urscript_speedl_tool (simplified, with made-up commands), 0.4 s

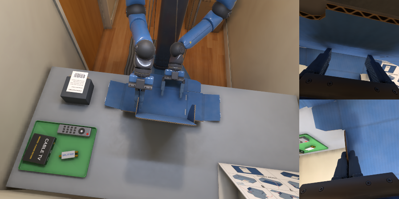R -13 738 311, -10 66 -75, 99 0 -14, 8. L 152 875 427, -10 54 -84, 99 0 -11, 83. Base. Camera 896, 4 91 41, 100 -5 0

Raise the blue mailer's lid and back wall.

right: speedl(in_tool([0.172, -0.001, -0.129, 0.00, -0.26, -0.01]), a=5)
right: rq_move(255)
left: speedl(in_tool([0.000, 0.000, 0.000, 0.00, 0.00, 0.00]), a=5)
left: rq_move(29)
set_base([0.000, 0.000, 0.000])
